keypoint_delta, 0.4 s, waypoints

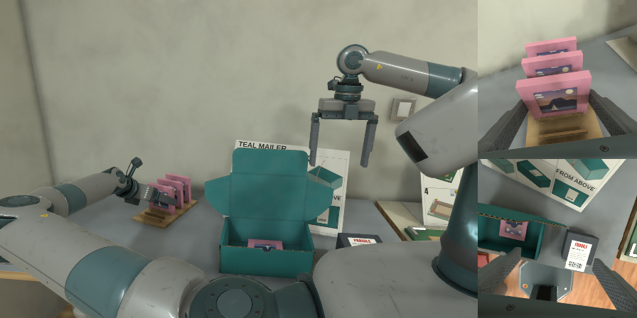R 274 253 750, 0 100 0, 100 0 0, 128. L -278 491 979, 33 57 75, 92 0 -40, 106. Base. Camera 561, 1 32 95, 100 -3 0

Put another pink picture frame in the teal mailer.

R500500500 L511456486480510503511497496 B500500500
